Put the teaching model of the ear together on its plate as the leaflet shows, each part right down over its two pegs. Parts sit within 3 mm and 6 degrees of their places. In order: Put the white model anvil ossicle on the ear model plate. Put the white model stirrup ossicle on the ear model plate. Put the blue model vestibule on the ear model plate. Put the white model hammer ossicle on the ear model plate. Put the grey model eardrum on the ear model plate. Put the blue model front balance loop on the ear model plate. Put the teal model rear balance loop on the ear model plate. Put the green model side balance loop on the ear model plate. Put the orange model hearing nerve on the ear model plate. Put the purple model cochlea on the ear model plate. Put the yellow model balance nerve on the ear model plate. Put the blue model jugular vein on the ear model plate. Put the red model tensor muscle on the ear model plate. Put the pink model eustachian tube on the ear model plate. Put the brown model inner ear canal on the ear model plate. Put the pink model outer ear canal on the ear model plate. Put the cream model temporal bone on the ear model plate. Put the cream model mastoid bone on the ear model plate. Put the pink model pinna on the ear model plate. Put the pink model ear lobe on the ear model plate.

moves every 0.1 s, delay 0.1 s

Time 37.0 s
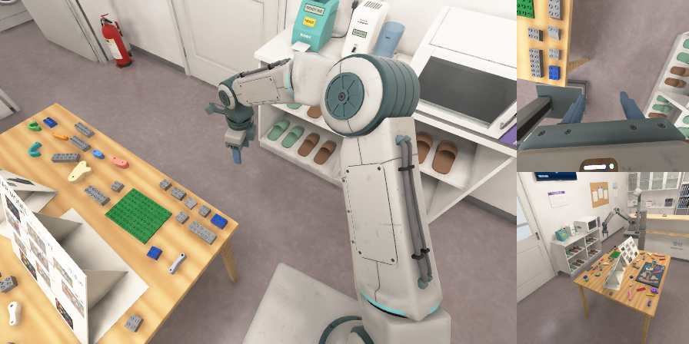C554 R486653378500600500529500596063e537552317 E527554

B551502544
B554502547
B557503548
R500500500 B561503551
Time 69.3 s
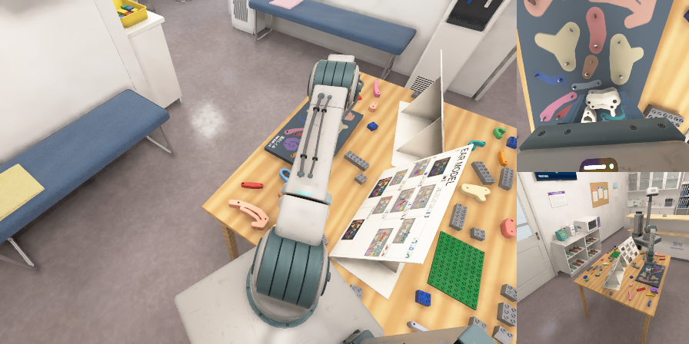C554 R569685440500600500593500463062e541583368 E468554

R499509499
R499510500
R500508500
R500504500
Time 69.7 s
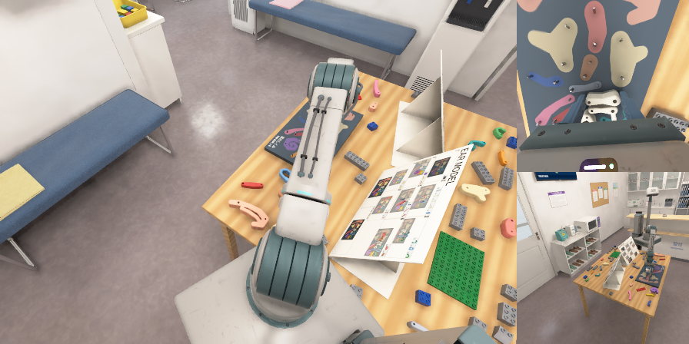C554 R569689440500600500593500463062e542585369 E468554

hold
hold
R500501500500500500510
hold
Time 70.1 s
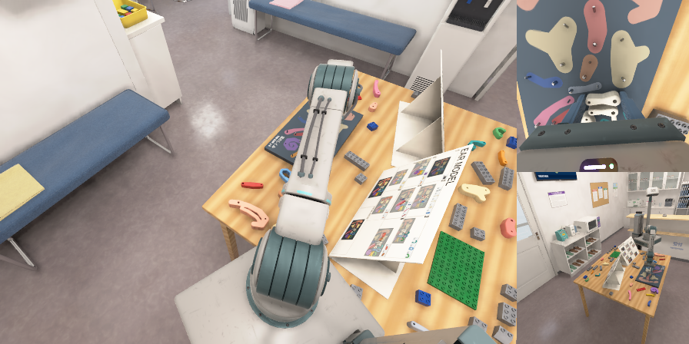C554 R569689440500600501593501462062e542586369 E468554

hold
R500500500
R500494500
R500484500
R502474495
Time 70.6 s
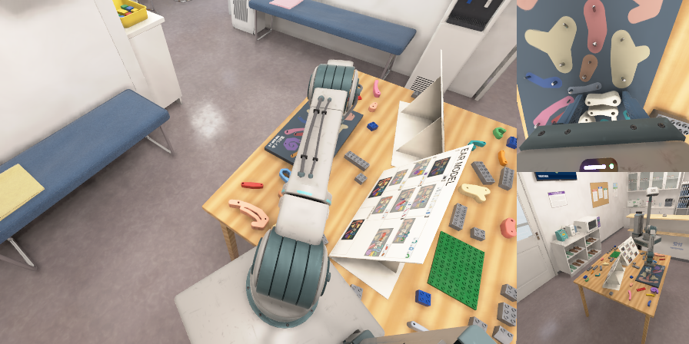C554 R569689440500600500593501462072e542585369 E468554

R504468487
R509466475500502500500
R515467461499504500500
R519469452499507500500e508453470
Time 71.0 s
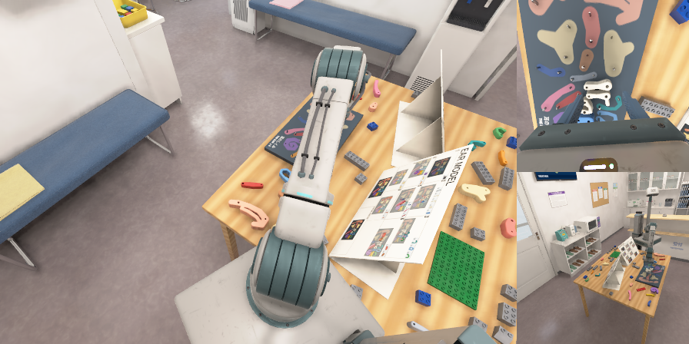C554 R571676434500600501592500462072e542573364 E468554

R519470449500509500500
R519471448500511500500
R519471448499512500500
R519471448499513500500
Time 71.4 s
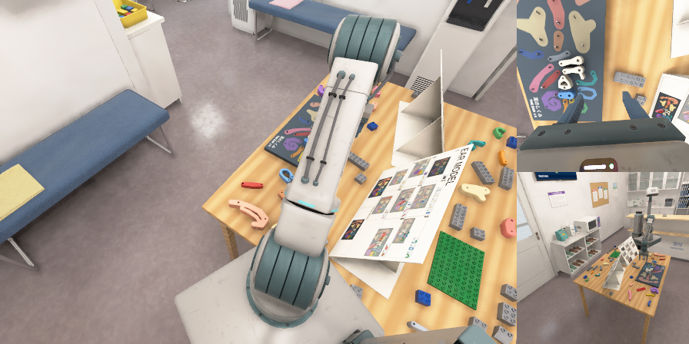C554 R579663413500600501587500450072e544553351 E468554

R519471448499514501500
R519471448500514501500
R519471448500514500500
R519471449499513500500
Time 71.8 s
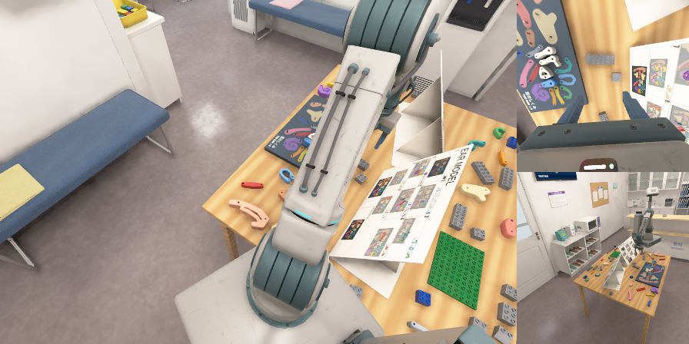C554 R588651391500600501575501434072e544539336 E468554

R519472449499513500500
R519472449499514500500
R519471449499514500500
R519471449499513500500
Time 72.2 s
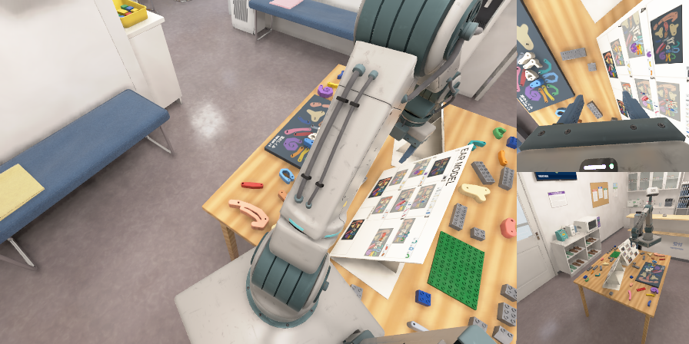C554 R596638368500600500560500420072e542529321 E468554

R519472449500513500500
R519472449500514500500
R519471448499514500500
R519471449499513500500
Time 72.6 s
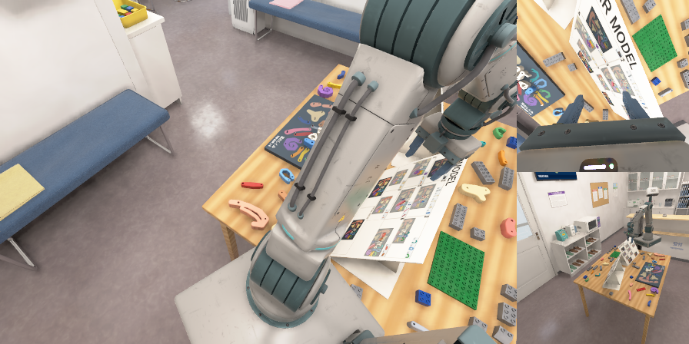C554 R605626346500600501542500409072e539523308 E468554

R519471449500513500500
R519472449500513500500
R519472449499513500500
R519472449499511500500
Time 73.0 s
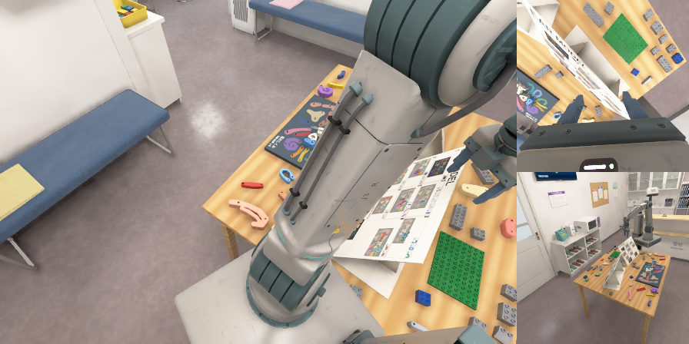C554 R614613324500600500523500403072e537520299 E468554

R519472449500508500500
R518473452500506500500
R516477458499504500500
R512482467
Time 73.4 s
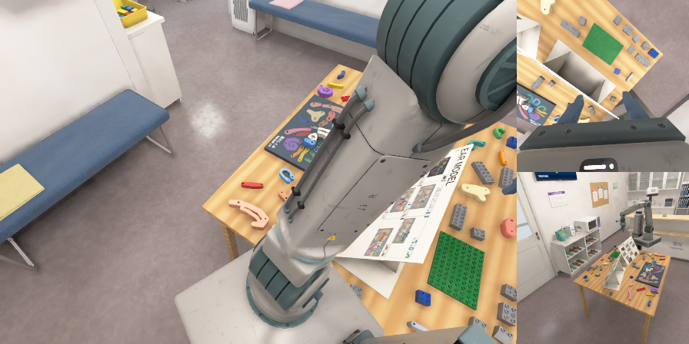C554 R622601302500600500510500401072e538520294 E468554

R508487476
R505492486500500500500
hold
hold
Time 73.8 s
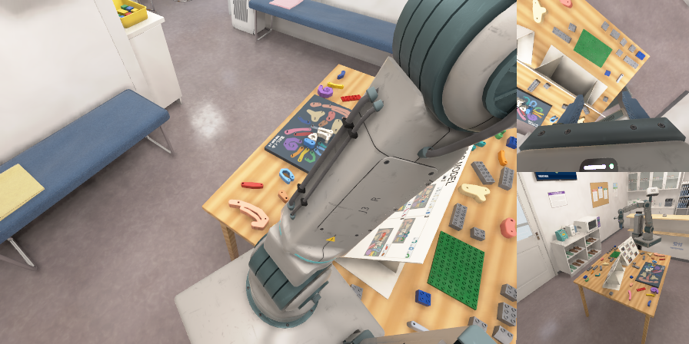C554 R626595291500600500509500400072e540520293 E468554

hold
hold
R498510497500501500508
R495522494500504500500
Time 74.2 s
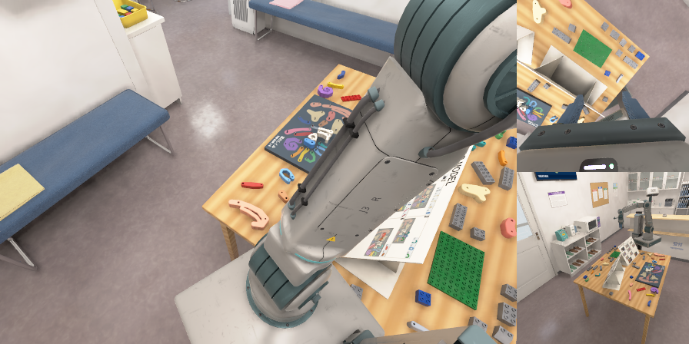C554 R627595291500600500509500400072e540520293 E468554

R493536489500513498500
R491546485500524497500
R490549484499533497500
R490546485498539496500e506502504
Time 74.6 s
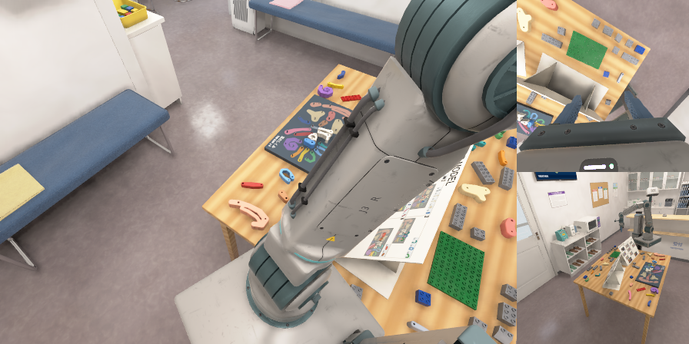C554 R624610287502600500489500401080e541520293 E468554

R490544486498541496500e509503506
R490543485498542496500
R491544485497542497500
R491544486497542497500
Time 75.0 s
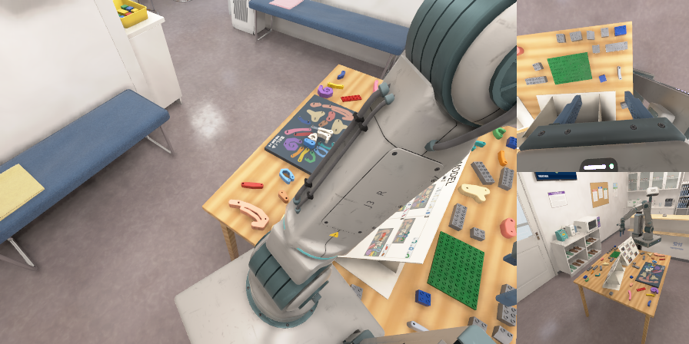C554 R620630280506600495434500425080e545522297 E468554

R490543485497541498500
R489543485496541498500
R489543485496542499500
R489544485496541500500
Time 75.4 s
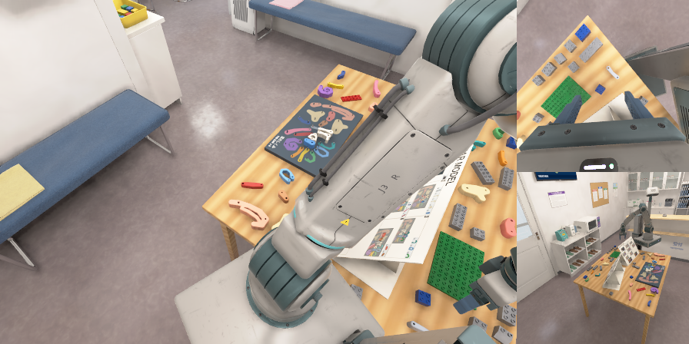C554 R616649274503599487402500478080e557530308 E468554

R489545484496541500500
R488547486496539500500
R489545488497529500500
R492542491498518501500
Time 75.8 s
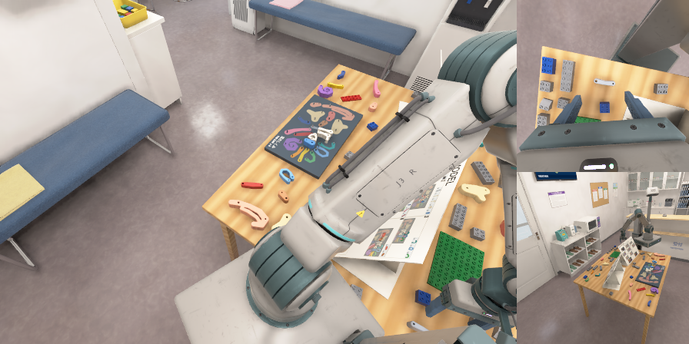C554 R611669267493598482408500538080e574545317 E468554

R495532495500509501500
R499521498500503500500
R500510499
hold
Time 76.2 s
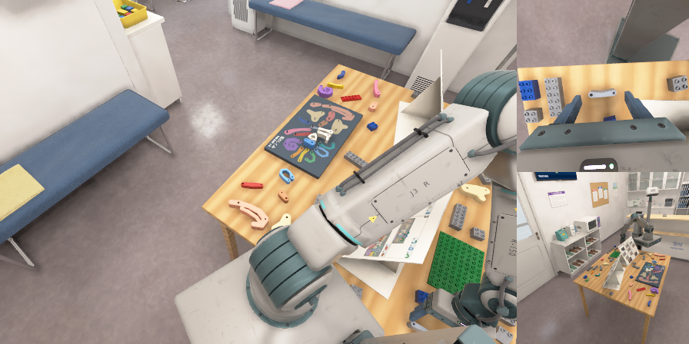C554 R608683264488598482416500554080e584555316 E468554

hold
hold
hold
R500506500
R500512499
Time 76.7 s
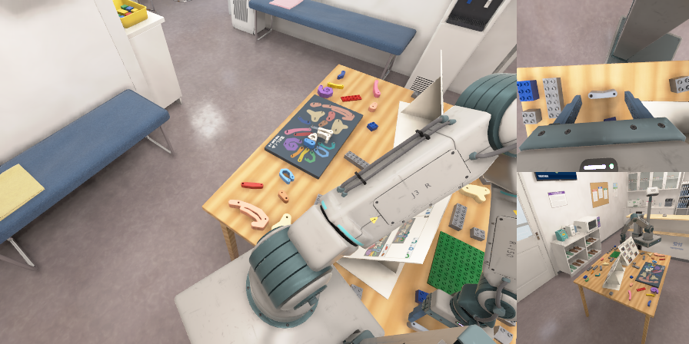C554 R608684264489598482416500554080e585556316 E468554

R500517498
R500518499
R500515499
R500510500500500500474
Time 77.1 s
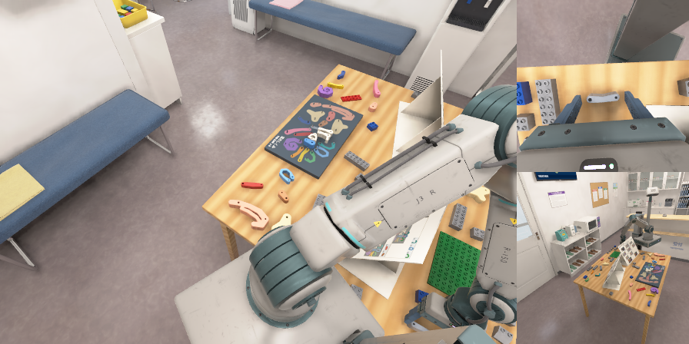C554 R608691264489598482416500554080e589560314 E468554

R500505500
hold
hold
R500499501
R500488501
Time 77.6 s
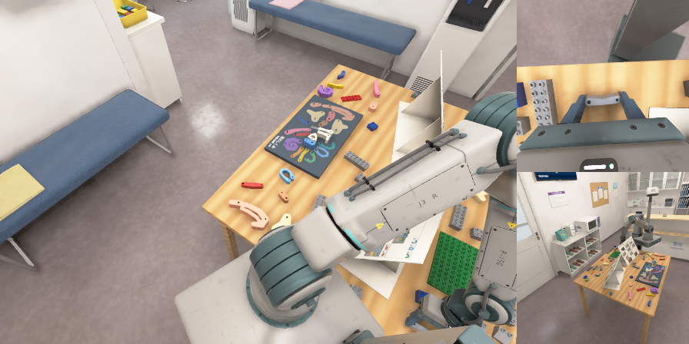C554 R609693264488598482416500554064e590562313 E468554

R500475500
R500464502500499499500
R501457506500497500500e471471509
R502451516500490500500e462468514
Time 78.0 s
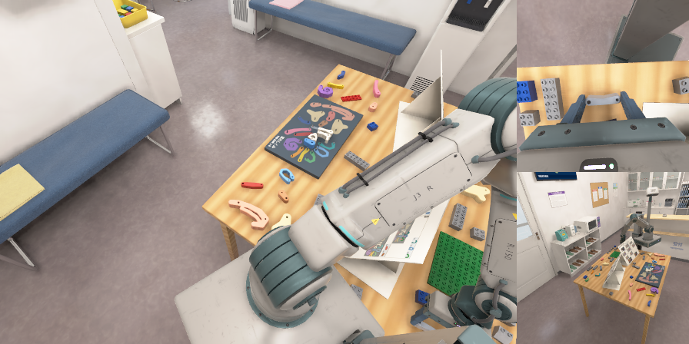C554 R609684264489598482416501554064e584555316 E468554

R503447526500483501500e453466518
R504448536500474501500
R506451540500467501500
R507452541500462500500
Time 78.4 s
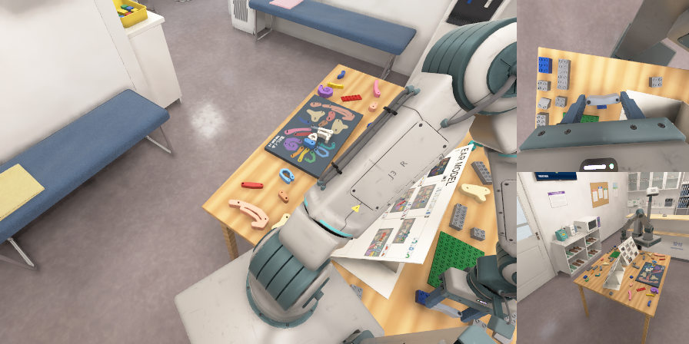C554 R610662274494598480405500531064e565540321 E468554

R507453542500458500500
R507453542500456500500
R507453543499457500500
R506454544499457501500
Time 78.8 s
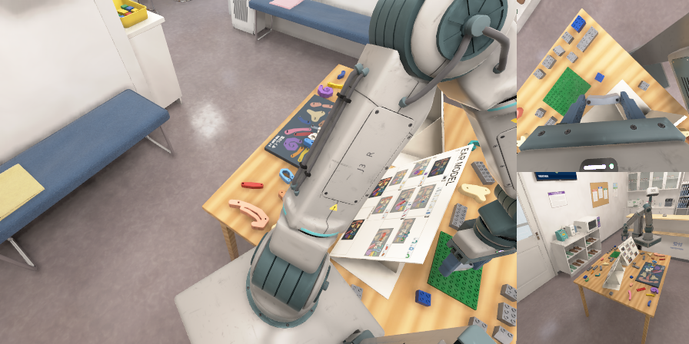C554 R612641292506598480404501471064e543527317 E468554

R505456546500457501500
R502462549501457500500
R499469554500457500500
R494479559500457500500
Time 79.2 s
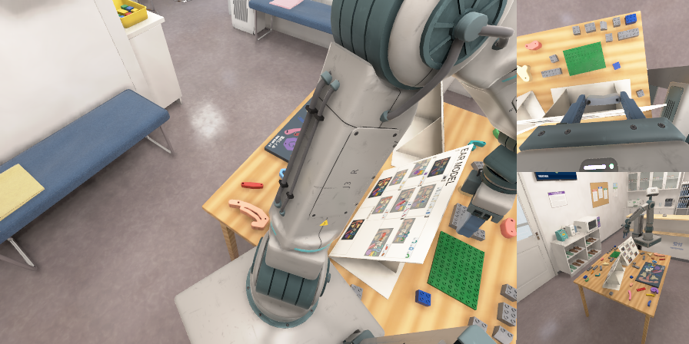C554 R614622312517598488441500419064e530520304 E468554

R490490562500458501500
R486503562500458500500
R483514561500457500500
R480521558501457501500
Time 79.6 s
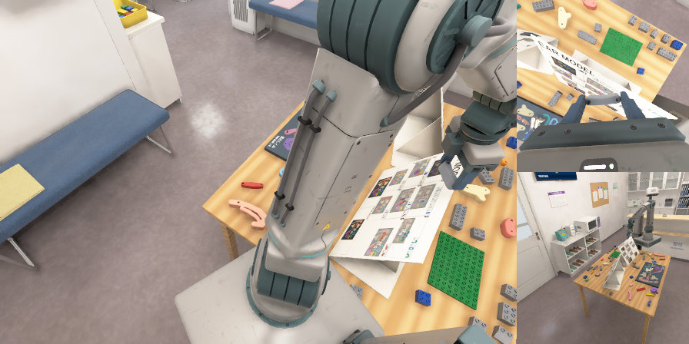C554 R609617338521598500502499400064e528519303 E468554

R479526555501457501500
R478528553501457500500
R478529554500458500500
R478529554500462500500
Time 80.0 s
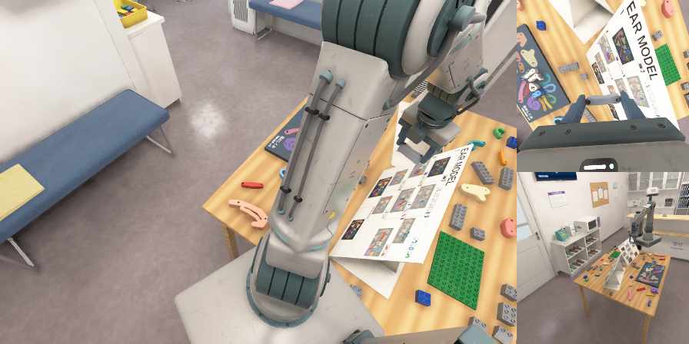C554 R600627363517598512562500422064e531522312 E468554

R478530553501466500500
R478530553501474501500
R478530553500482500500
R478530553500490500500
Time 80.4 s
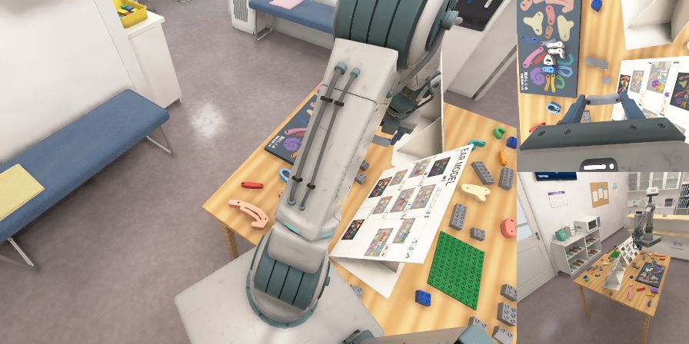C554 R589640386508598519592500461064e536529325 E468554

R478529553501496500500
R480529553
R479530553
R479530553
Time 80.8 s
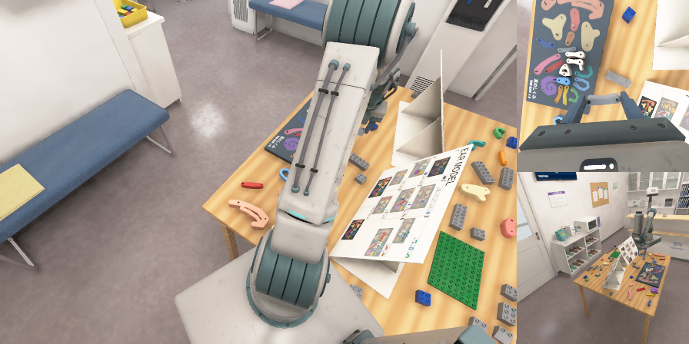C554 R580653409506598520596500471064e536541342 E468554

R479529552
R479529552
R480529552
R483529545
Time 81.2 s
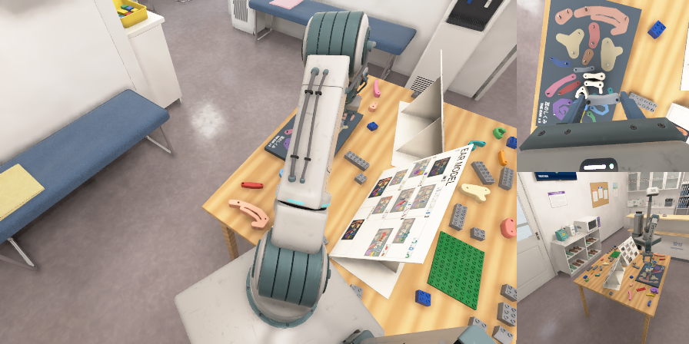C554 R570666432506598519596500470064e533557357 E468554

R486529535
R492526522
R497521511
R500511503
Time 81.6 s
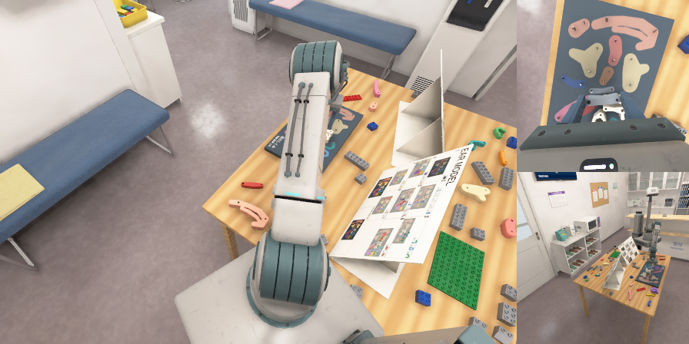C554 R563678447506598519595500470064e530574367 E468554

R500503500500500500500
hold
hold
R501502500
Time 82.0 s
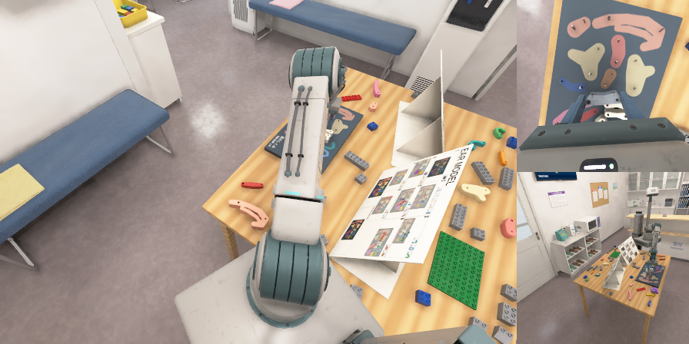C554 R563681448506598520595500470064e531576369 E468554

R500504501501500500500
R500507502
R500508501
R500509500
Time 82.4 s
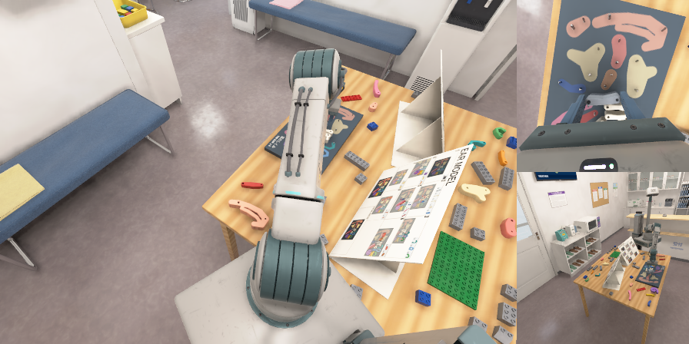C554 R563683449506598521595500470064e531577369 E468554

R500509500
R500509500
R500508500501500499500
R500505500
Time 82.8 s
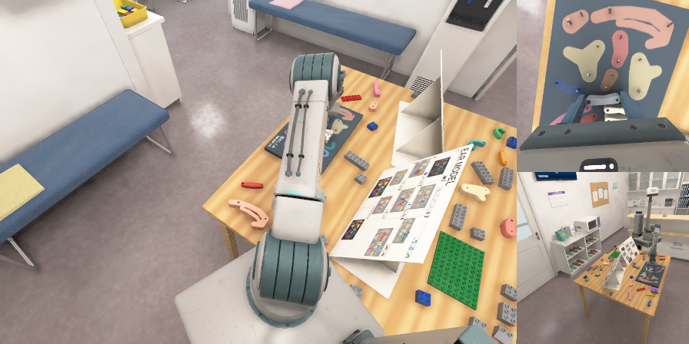C554 R563687448506598520595500470064e531580370 E468554

hold
hold
R500500500
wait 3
R500500500500500500510
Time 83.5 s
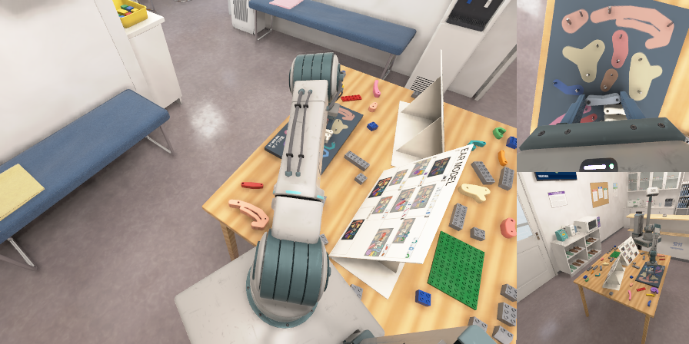C554 R563688448507597521595500470064e531580370 E468554

R500500500500500500506
hold
R500500500
R500496500
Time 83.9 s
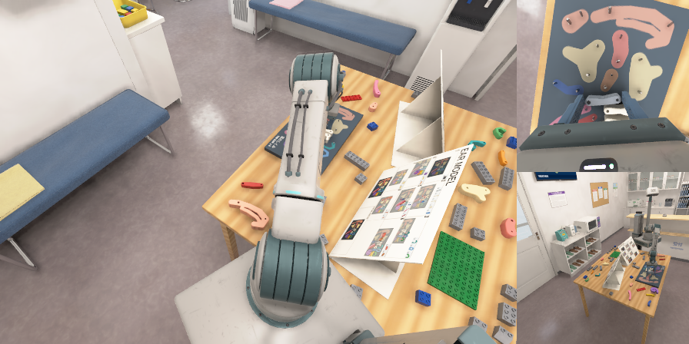C554 R563688448507597521595500470070e531580370 E468554

R500486500
R497478495500499500500
R491477484500497500500
R482482472498493500500
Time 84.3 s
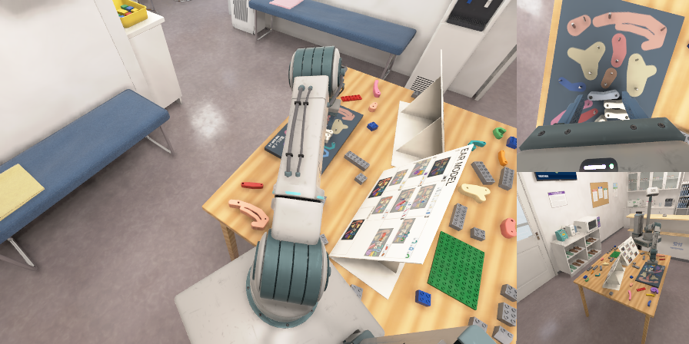C554 R562681447507597521596500471070e530576368 E468554

R473490458496483501500
R466497449494475501487
R466499446493471501500
R465500446492470500500
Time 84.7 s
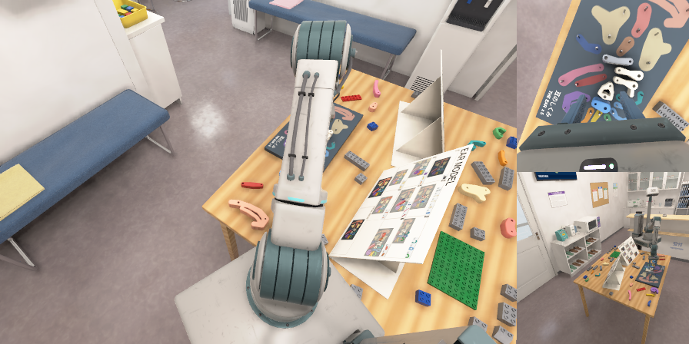C554 R550678428501599517600499499057e529560360 E468554

R465500446492469499500
R466501446492469498500
R466501446493470498500
R469504449494474498500
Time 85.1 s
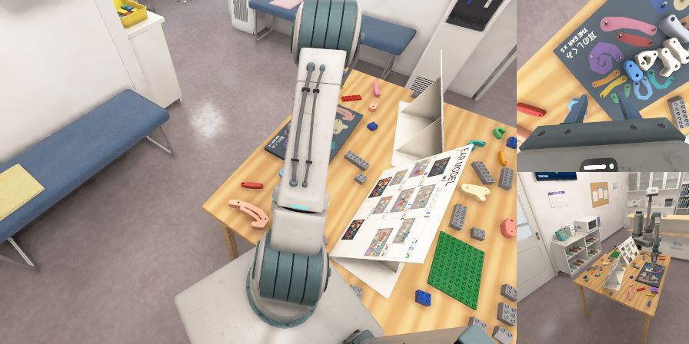C554 R536678404498600505590499544057e527549352 E468554

R475511458496481498500
R482517470497489499500
R490519484498495499500
R496516493
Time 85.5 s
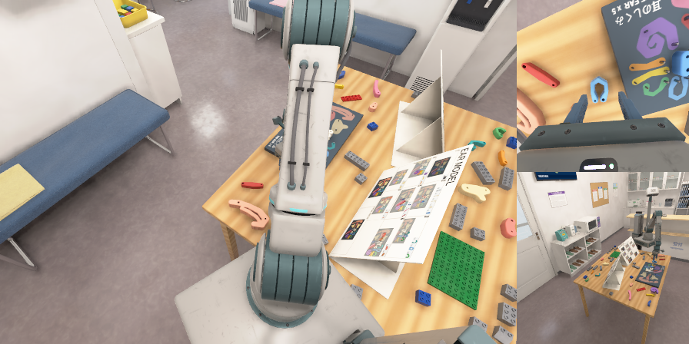C554 R527683388500600500576500564057e523545349 E468554

hold
hold
hold
hold
